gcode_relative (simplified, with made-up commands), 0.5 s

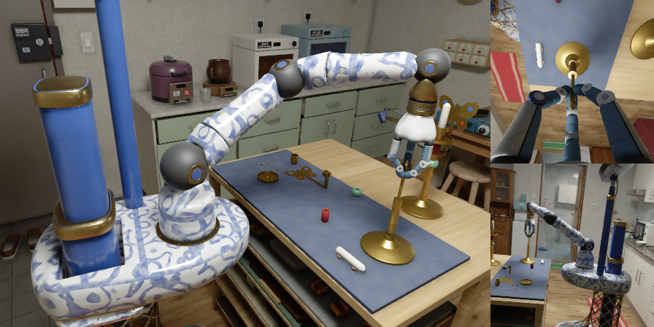R 569 -156 1025, -1 0 -100, 97 -25 -1, 3, tips 0 -9 147, 10 5 148, -7 4 146. Base. Camera -70 -757 1410, 31 85 -43, 94 -34 2

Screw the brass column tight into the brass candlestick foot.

G91 G1 X0.0 Y0.5 Z0.2 A-0.7 B-0.1 C-58.8 S0.0
M100 (middle) -1.2 -0.6 0.9
